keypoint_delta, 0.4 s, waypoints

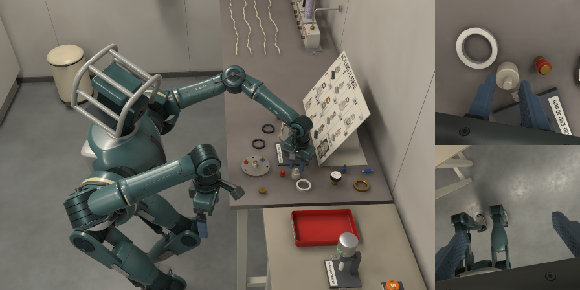R -51 979 762, 0 100 0, -23 0 -97, 110. L 263 1284 1219, 1 100 0, -79 1 61, 30. Base. Camera 1337, -2 69 73, 100 3 0

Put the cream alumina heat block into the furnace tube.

R500500500 L501500501522500481475501517 B500500500
